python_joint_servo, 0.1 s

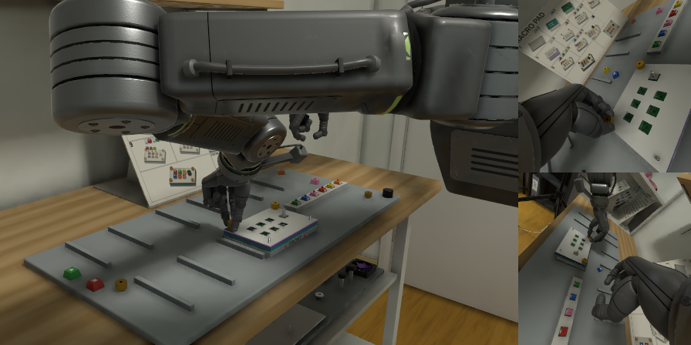R joints 112 57 -119 120 105 -39 -15, 442 -127 139, 0 0 -100, 34 94 0, 11, tips 15 23 90, 14 56 91, 6 36 62, -8 34 55, -18 33 50. L joints 92 53 -115 132 37 -55 73, 431 117 49, 0 -1 -100, -90 44 0, 8, tips 11 -28 105, 21 -47 106, 7 -50 106, -8 -35 53, -18 -33 48. Torso joints 670. Base. Camera -41 673 361, 58 -76 -30, -79 -61 3
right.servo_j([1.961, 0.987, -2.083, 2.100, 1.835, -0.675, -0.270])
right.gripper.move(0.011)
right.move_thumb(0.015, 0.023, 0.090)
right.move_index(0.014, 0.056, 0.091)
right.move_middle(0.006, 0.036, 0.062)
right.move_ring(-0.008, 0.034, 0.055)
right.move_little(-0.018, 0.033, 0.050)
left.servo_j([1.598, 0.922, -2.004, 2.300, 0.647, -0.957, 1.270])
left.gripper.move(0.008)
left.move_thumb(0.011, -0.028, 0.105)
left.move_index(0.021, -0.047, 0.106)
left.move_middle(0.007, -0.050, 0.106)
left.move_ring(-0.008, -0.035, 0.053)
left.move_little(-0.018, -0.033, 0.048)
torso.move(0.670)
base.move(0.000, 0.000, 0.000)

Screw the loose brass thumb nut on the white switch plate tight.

right.move_index(0.014, 0.057, 0.091)
left.servo_j([1.598, 0.922, -2.004, 2.300, 0.647, -0.956, 1.269])
left.gripper.move(0.000)
left.move_thumb(0.009, -0.034, 0.103)
left.move_index(0.022, -0.042, 0.105)
left.move_middle(0.008, -0.048, 0.105)
left.move_little(-0.018, -0.033, 0.047)
